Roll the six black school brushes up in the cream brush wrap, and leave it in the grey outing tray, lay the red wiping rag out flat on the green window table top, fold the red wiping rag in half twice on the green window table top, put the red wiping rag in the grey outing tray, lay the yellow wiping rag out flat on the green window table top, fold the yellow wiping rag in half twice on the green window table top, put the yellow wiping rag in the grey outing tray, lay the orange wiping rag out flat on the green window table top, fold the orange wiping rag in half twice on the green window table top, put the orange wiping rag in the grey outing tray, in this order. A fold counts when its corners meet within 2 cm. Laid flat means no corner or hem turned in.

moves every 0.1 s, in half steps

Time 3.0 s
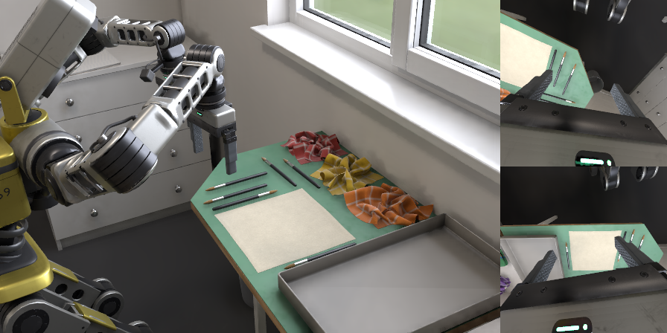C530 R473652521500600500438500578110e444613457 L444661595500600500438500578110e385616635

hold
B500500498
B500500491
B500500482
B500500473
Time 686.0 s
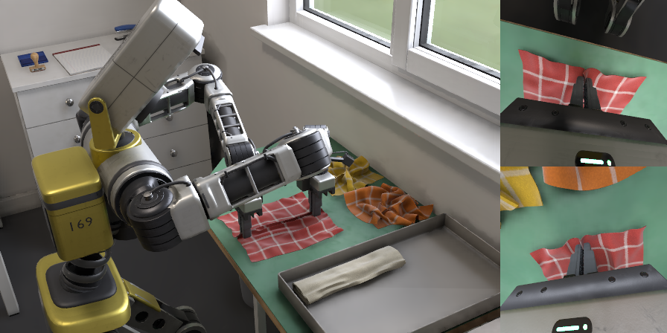C530 R529718566500600500545500411004e518637500 L485718546500600500455500589004e461644612

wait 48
R500496500 L499496502
R500488500 L500488500
R500478500500500500495 L500478500500500500495e499480497
R501472498e496478499 L500474500
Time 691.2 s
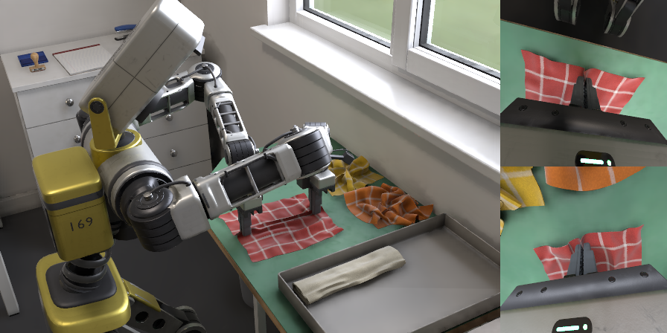C530 R529716566500600500545500411002e518636499 L485716546500600500455500589002e461642612

R501470498 L501470498
R501470498 L501468498
R501468496 L501464496
R501462496 L501464496
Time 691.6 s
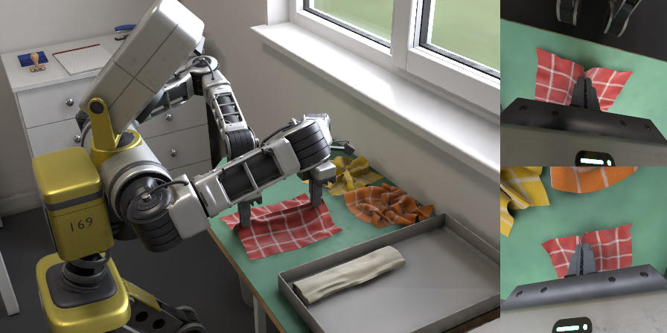C530 R529709566500600500545500411002e517631498 L485709545500600500455500589002e460638612

R501460496 L502462494
R502460494 L504460493
R505460491 L506458489
R506458489 L506458487
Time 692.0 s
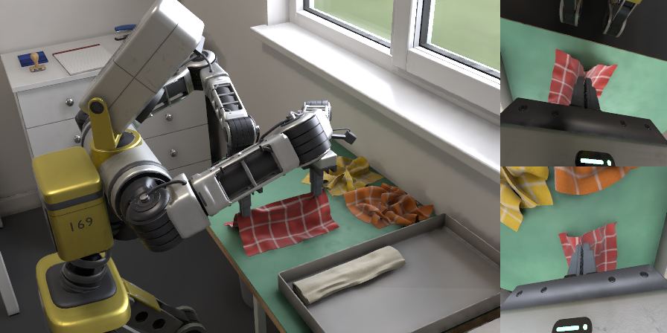C530 R529700564500600500545500411002e517627496 L486700544500600500455500589002e460634611

R506458487 L508458484
R508460484 L508460482
R511462480 L510462478
R512464479 L511464474
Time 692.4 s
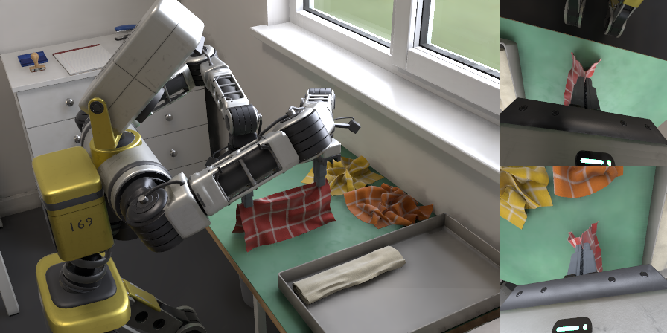C530 R531692561500600500545500411002e517623492 L487691540500600500455500589002e461630607

R513466475 L513468473
R512472472 L514474471
R514476471 L514478471
R514482471 L515480469
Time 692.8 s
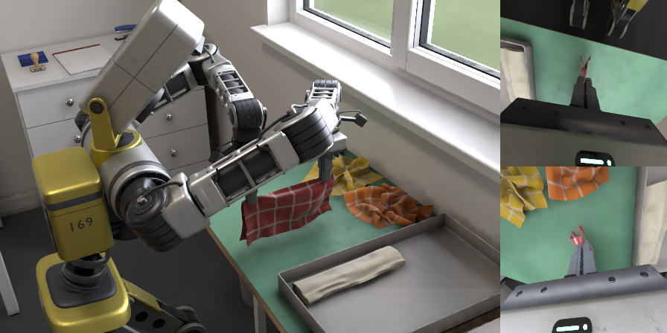C530 R534685555500600500545500411002e517620486 L490685534500600500455500589002e464628601

R516484472 L515484469
R516488472 L514490471e510490470
R513492475 L513492475e507488473
R510494476 L512494477
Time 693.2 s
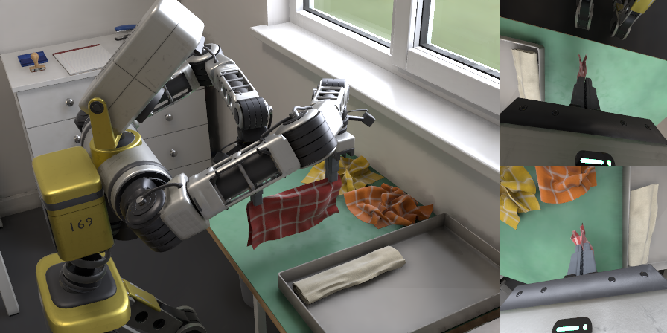C530 R537683550500600500545500411002e518619480 L493683528500600500455500589002e466626595

R509494480 L509494480
R510496484 L508496484
R505498491 L506498489
hold
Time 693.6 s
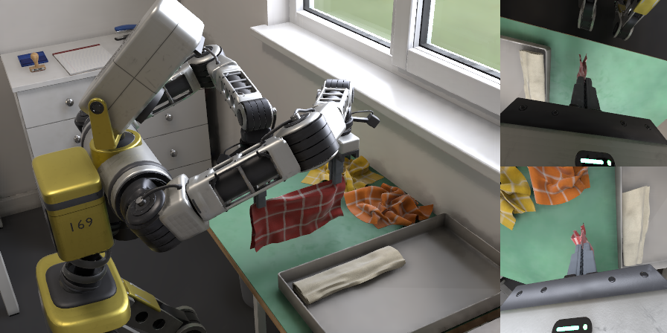C530 R539682546500600500545500411002e518618477 L495682524500600500455500589002e467625591

hold
hold
R500500500
hold
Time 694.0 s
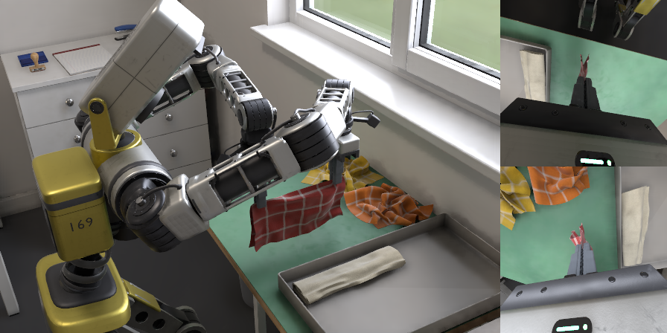C530 R539682546500600500545500411002e518618477 L495682524500600500455500589002e468625591

hold
hold
hold
hold
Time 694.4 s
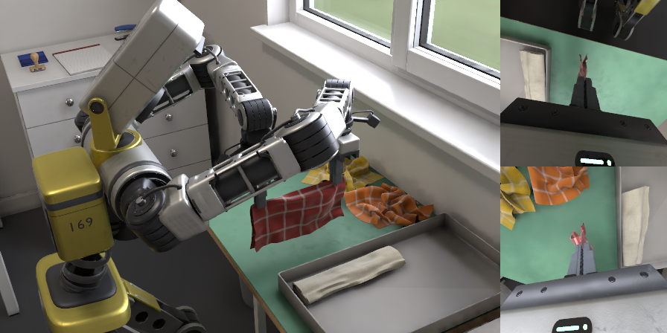C530 R539682546500600500545500411002e518618477 L495682524500600500455500589002e467625591

hold
hold
hold
hold
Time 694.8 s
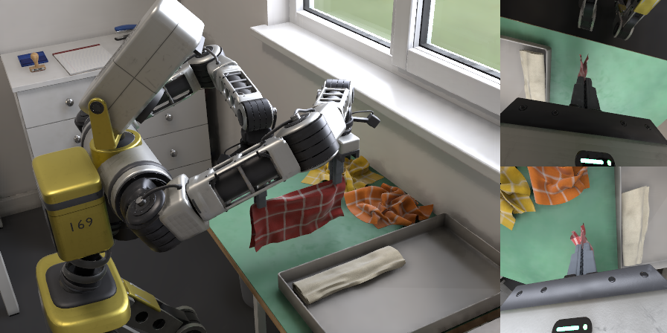C530 R539682546500600500545500411002e518618477 L495682524500600500455500589002e467625591

hold
hold
R502502494 L502502494
R506506487 L506506489
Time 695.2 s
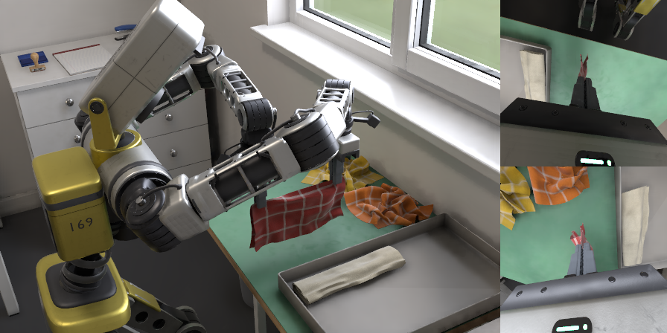C530 R539682546500600500545500411002e518618477 L495682524500600500455500589002e468625591

R510508482 L508508482
R510510482 L509510480
R508508482 L508510482
R507508486 L507510486
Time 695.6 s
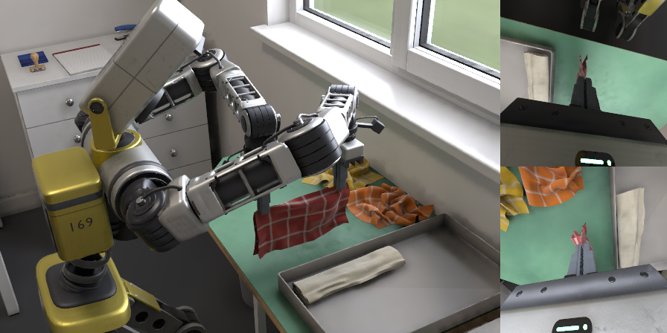C530 R541684542500600500545500411002e519619474 L497684520500600500455500589002e469627587

R505514491 L504514493
R501520498 L501520498
R496524505 L498522506
R494524511 L494522511
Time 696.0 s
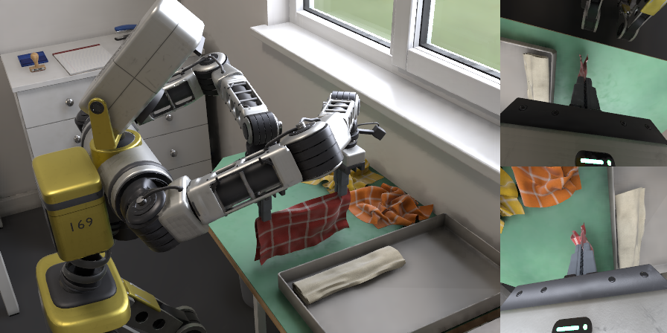C530 R541687541500600500545500411002e520621473 L498688519500600500455500589002e470629586

R491522520 L491520520
R488518528e499502529 L487520527
R485518533496500499500 L485518531496500499500
R483516532493500496500 L483516532492500497500
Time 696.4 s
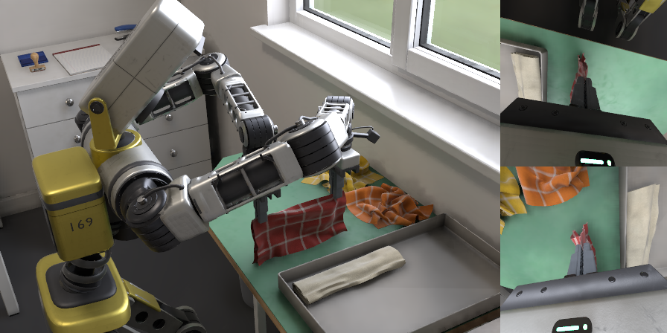C530 R539692547501600499545499411002e520622479 L495692525501600499455501589002e469630592

R483518532489500494500 L482516534491500497500
R485518533489500494500 L482518534489500494500
R485520533487500494500 L485520531487500494500
R485520531487500494500 L486522529487500494500
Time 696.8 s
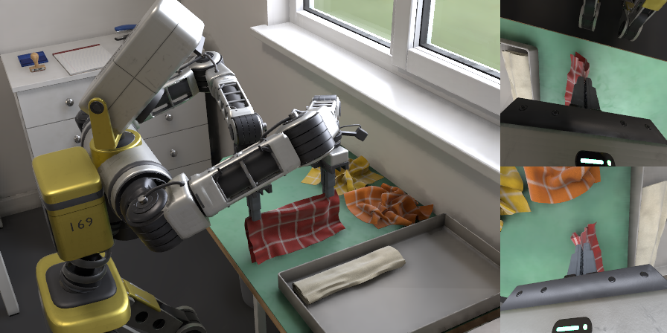C530 R535696554505599491545490411002e518623490 L491696532505599491456510589002e464634604

R486522529487500494500 L486522529487500495500e473516548
R487522527487500494500 L487522527487500494500
R487524527487500494500 L487524527487500494500
R487524525487500494500 L487524525487500494500
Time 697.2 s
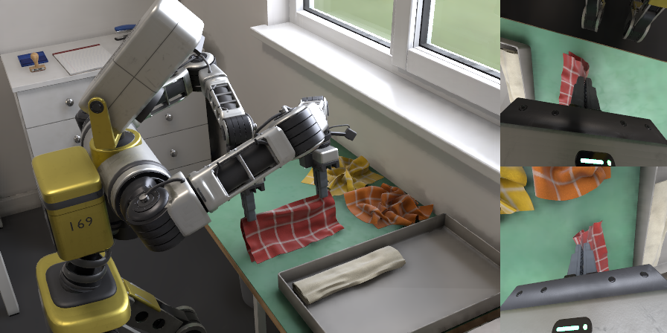C530 R532701559509598481544479412002e514626502 L488701537509598482456521588002e458638615

R487524525487500494500 L489524526487500494500
R488524523487500494500 L487526525487500494500
R490526524487500494500 L487526525487500494500
R490526524487500494500 L488524523487500494500
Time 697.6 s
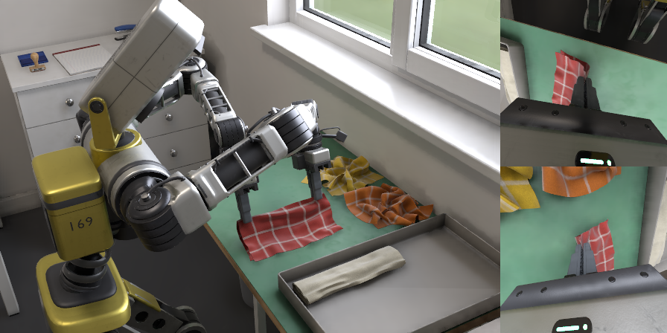C530 R530706565514595472542469415002e509632512 L486706543514595472458531585002e450644624

R488526523489498494500e478540539 L488526523489500496500
R488526523491498495500e482548534 L488528523491500497500
R490528522491500495500e478550533 L490528522491500495500
R490526522493500496500e476546534 L491524520493500496500
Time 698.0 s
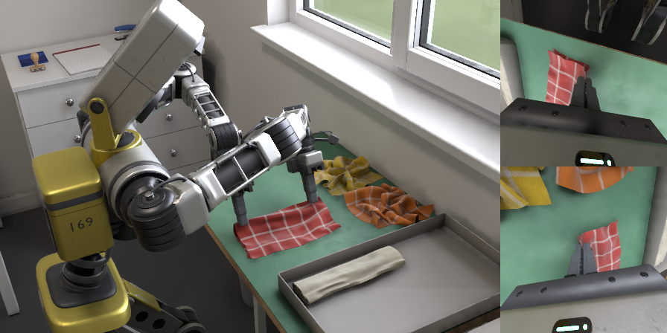C530 R527711570517592465542461418002e504641520 L483712548517592465459539582002e442649630

R492522518493500496500 L492522518494500498500
R493518514 L493518514494500498500
R494512511 L494512513
R496508507e491518508 L495506509
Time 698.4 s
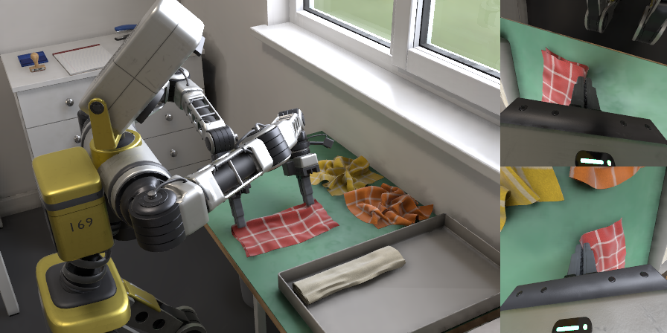C530 R525715573519591462541458419002e500647525 L482716551519590462460543581002e436652633

Re499512504 Le499494504
R499500502
hold
R500502500498500499500
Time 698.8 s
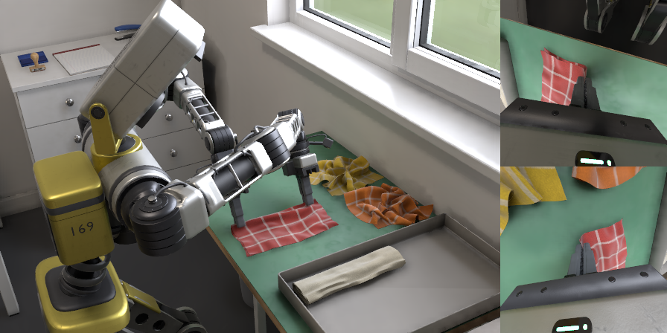C530 R525716573519591463541458419002e499649525 L481716551519591462460542581002e436652634

hold
hold
hold
R500488500502500501500 L501490498502500501500
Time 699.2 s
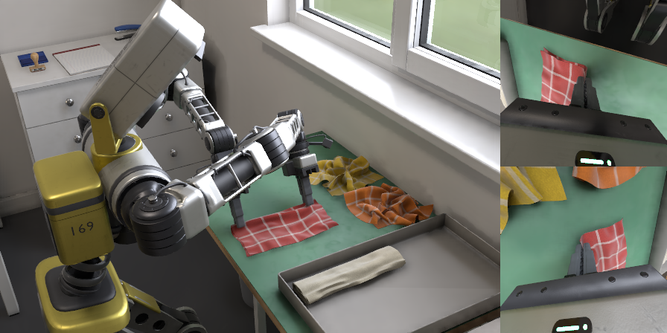C530 R525716573519590462541457419002e499649526 L482716551519591462460542581002e436652634

R501476498504500501500 L501478498504500501500e510478495
R502466494507500504500 L502466494506500502500e517466489
R503462492509500505500 L504462493507500504500e518468489
R506464489509500505500 L506462489509500505500e525470483
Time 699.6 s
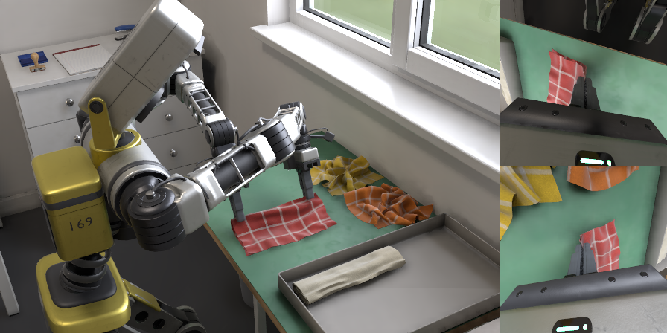C530 R526710572517592466542462417002e503642522 L482710550517592466459538583002e439646632

R507462486507500504500 L506462487509500505500
R508466484 L508466484
R508470484 L508472484
R507476486500500500500 L507476486
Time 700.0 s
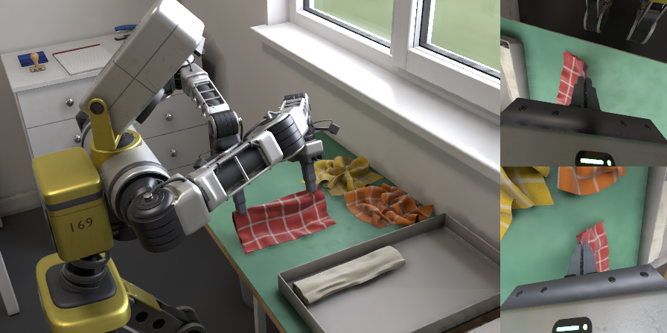C530 R527702569515594469542466416002e507636517 L484702547515594469458534584002e443641628

R506482487 L506482487
R504490493 L504490493
hold
R500500500
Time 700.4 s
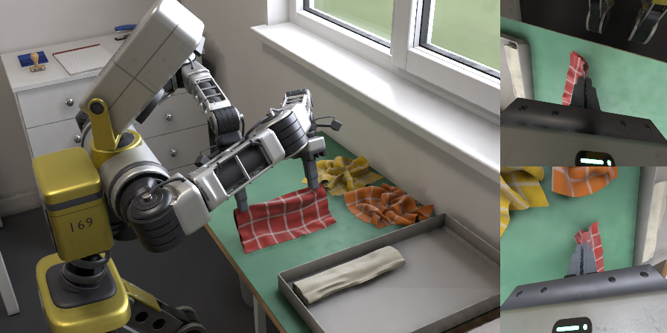C530 R528700568515594469542466416002e508634515 L484700546515594469458534584002e445640627

hold
hold
R501498498503500499500 L501498498502500501500
R503494497505500498500 L502494494504500499500
R505488491510500497500 L505488491506498500500
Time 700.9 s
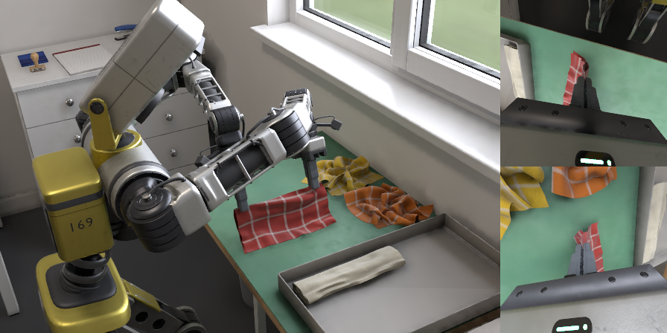C530 R528699567516594472542467415002e509633513 L485699545515595471458533585002e446639626

R506484489512498496500 L506484489510498501500
R508478488516498495500 L506478487514500503500
R509476486519498494500 L507476486514500503500
R509472486522498493500 L507472486516500503500
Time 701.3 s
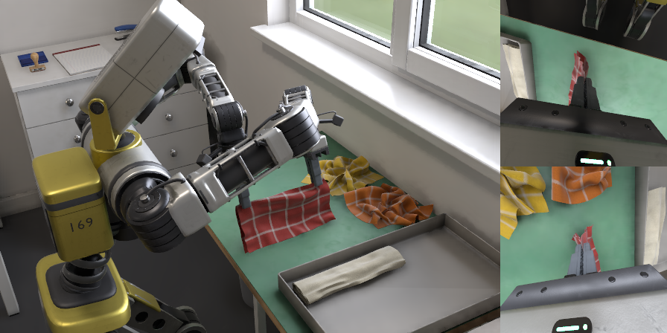C530 R530694564521596484542476412002e513627504 L486694542514597480457524587002e451634621

R507472486522496493500 L507472486518500504500
R507472486523496493500 L507472486518498502500
R506472487523498493500 L507474486518498502500
R506474489521498494500 L506474487516500503500
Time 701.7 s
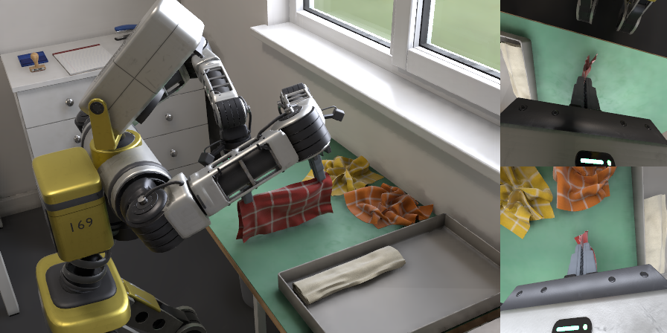C530 R532688561526596501543489410002e516621492 L488689539511599494456511589002e457627612

R505476491519498494500 L505476491516500503500
R506480494517498493500 L504480493514500503500
R504484495515498494500 L504484495512500502500
R503488497511498498500 L501488496508500501500
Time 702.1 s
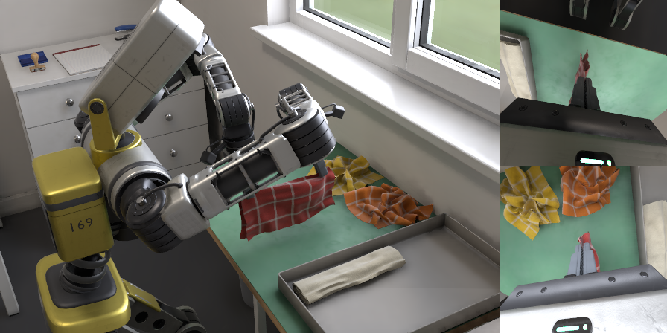C530 R532684560530594513544498410002e518619483 L489684538510599503456501590002e459622605

R501492498507498498500 L501492498
L501496498502498501500
hold
hold
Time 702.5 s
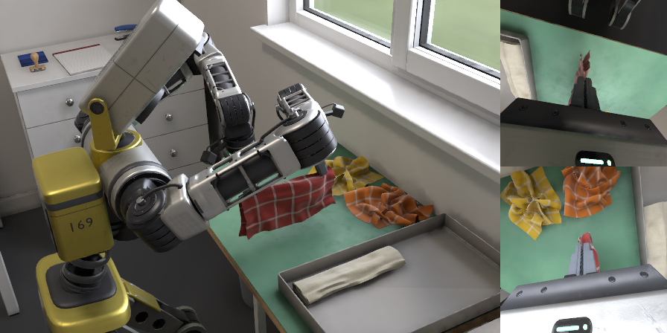C530 R533684560531594515545499411002e518619481 L489684538509599505455500589002e460621603

hold
R500500500
hold
hold
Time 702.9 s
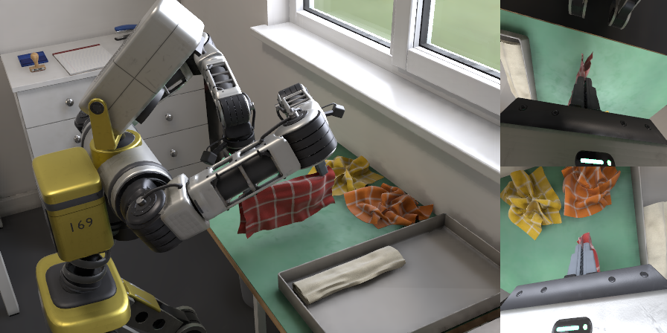C530 R533684560531594515545499411002e518619481 L489684538509599505455500589002e460621603

hold
hold
hold
hold
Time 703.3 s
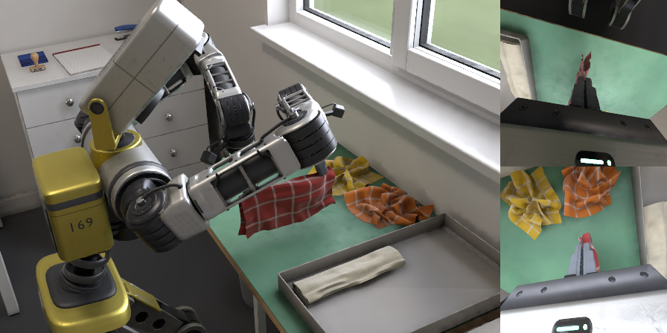C530 R533684560531594515545499411002e518619481 L489684538509599505455500589002e460621603

hold
hold
hold
hold
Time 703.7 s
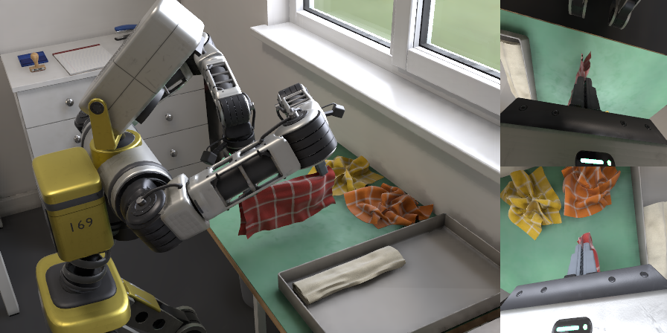C530 R533684560531594515545499411002e518619481 L489684538509599505455500589002e460621603

hold
hold
hold
hold
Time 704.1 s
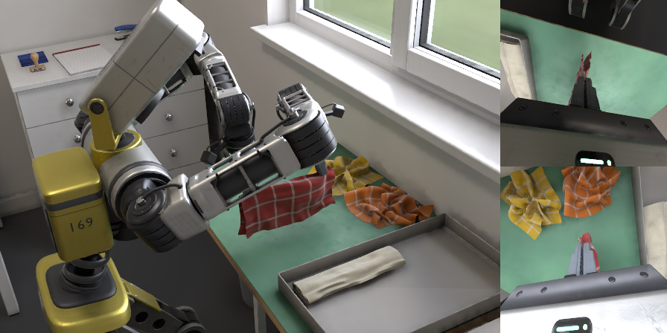C530 R533684560531594515545499411002e518619481 L489684538509599505455500589002e460621603

hold
hold
hold
R504500495 L503500497
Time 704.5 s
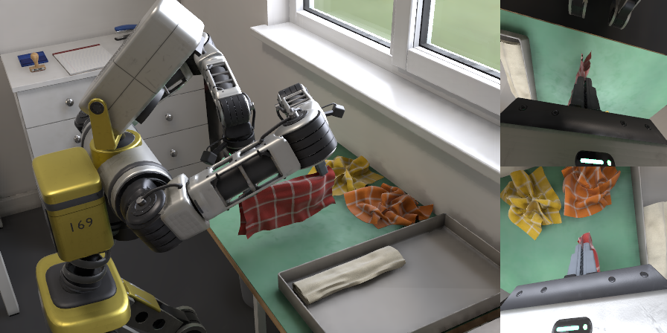C530 R533684560531594515545499411002e518619481 L489684538509599505455500589002e460621603

R506500489499500502500 L505500491499500502500
R507502486498500506500 L507502486
R508502484498500506500 L508502484499502504500
R508502482498500506500 L508502482
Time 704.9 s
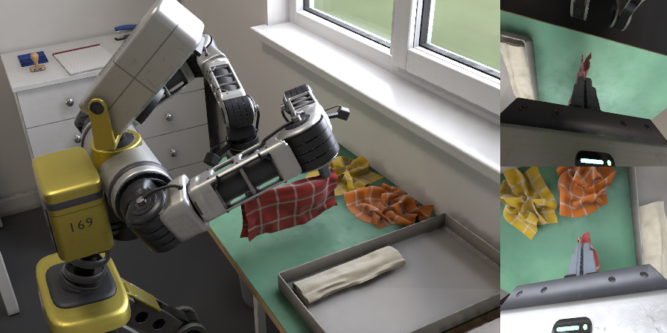C530 R534684557528595514545500411002e519619478 L490684535507600504455500589002e462622601

R509502480497500508500 L510500478499500504500e509498480
R510500476497500508500 L510500476497500503500
R512500477496500507500 L510502476497500503500
R510502476496500507500 L510502476499500504500
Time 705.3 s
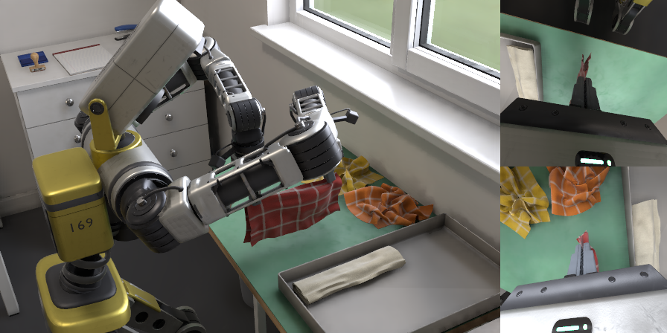C530 R536684552523597511545500411002e520621475 L493684530505600502455500589002e464622596

R510502476496500507500 L512502477499500504500
R512502477497500508500 L512502477499500504500
R512502479497500508500 L510502478497500503500
R509502480496500507500 L509502480497500503500
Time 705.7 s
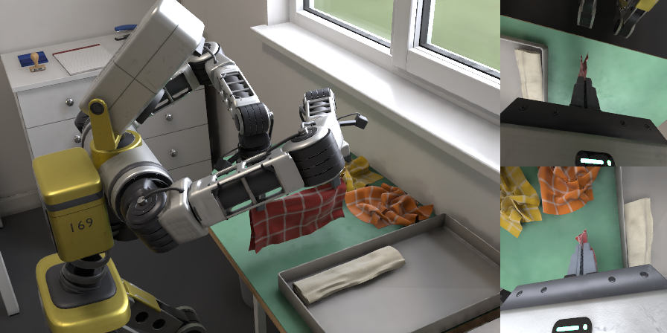C530 R539684547517598509545500411002e520622471 L495685525502600501455500589002e466624592

R508502484496500505500 L508502484499500504500
R507502486499500504500 L507500486
R506500487499502504500 L506500487499500502500
R503500492
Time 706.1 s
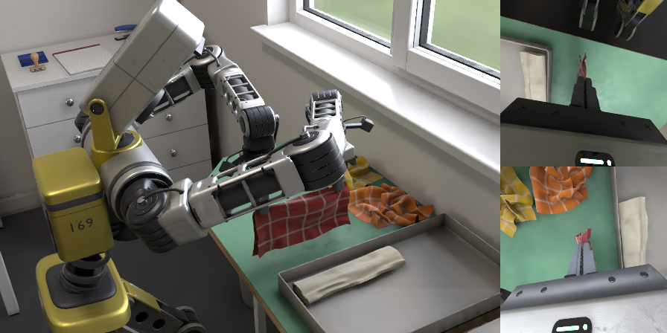C530 R540685544514599507544500410002e521623470 L496685522500600500455500589002e468625588

hold
hold
hold
hold
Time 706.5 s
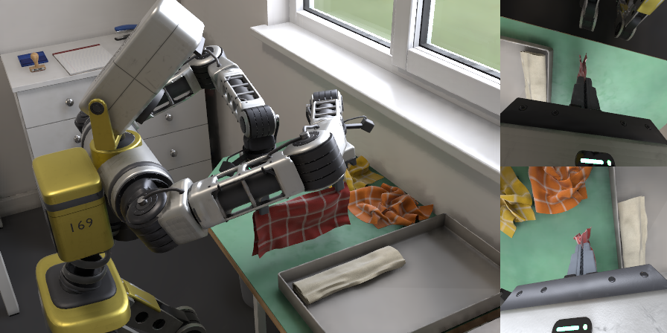C530 R540685544514599507544500410002e521623469 L496685522500600500455500589002e468625588

hold
hold
hold
hold
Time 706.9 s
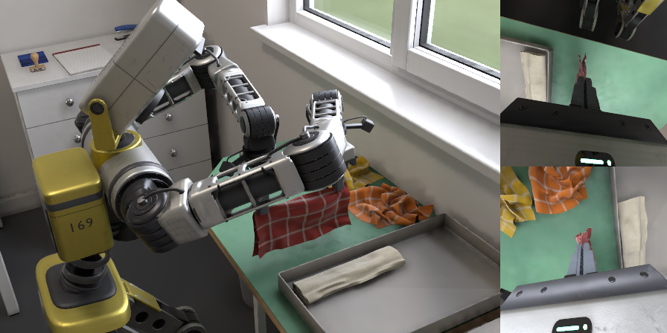C530 R540685544514599507544500410002e521623469 L496685522500600500455500589002e468625588

hold
hold
hold
hold
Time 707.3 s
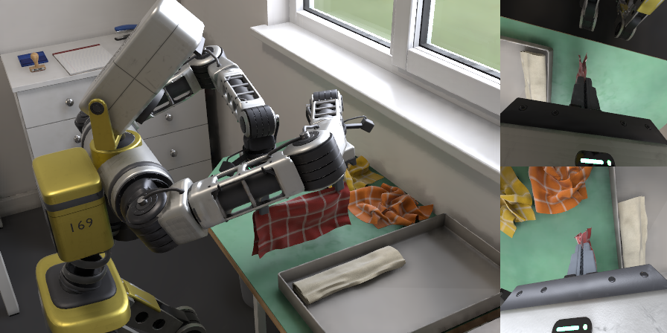C530 R540685544514599507544500410002e521623469 L496685522500600500455500589002e468625588

hold
hold
hold
hold
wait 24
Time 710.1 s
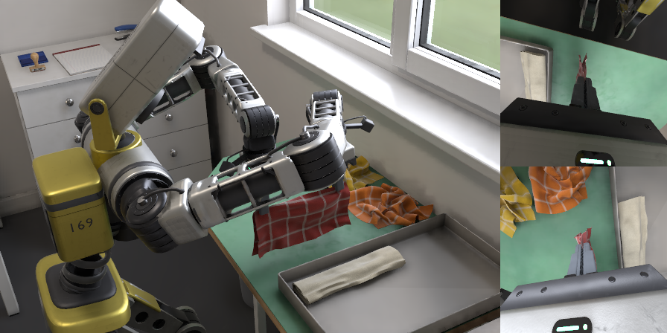C530 R540685544514599507544500410002e521623469 L496685522500600500455500589002e468625588

R496500511 L494500511
R490500524 L488500521
R482500534499498502500 L485500533
R481498538e493492538 L481500538
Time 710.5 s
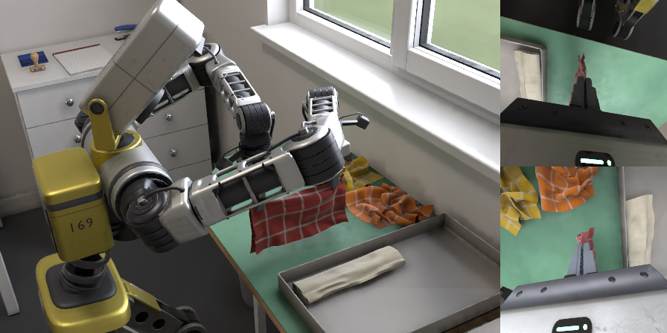C530 R538685549513599506545500411002e521623474 L494685527500600500455500589002e467625593

R479498543499500502500 L479500543e479494543
R478498547 L475500549e476494547
R474500550499500502500 L474500552e472496550
R473500554499500502500 L473498554e470498551
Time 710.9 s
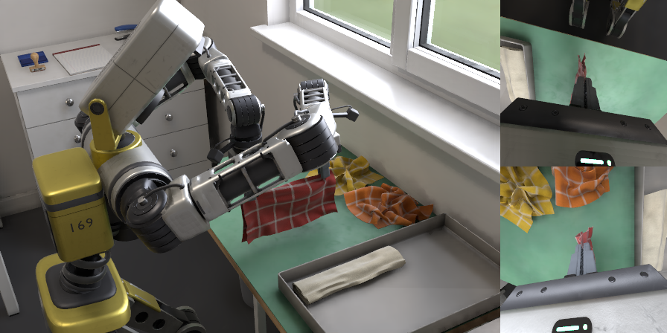C530 R533685559512599506545500411002e519622483 L489685537501600500455500589002e461624603

R472500558499500504500 L472498556e465500552
R472500558 L472498558e463502553
R472500556499500502500 L472500558e461506552
R472498556 L472500556e458502549
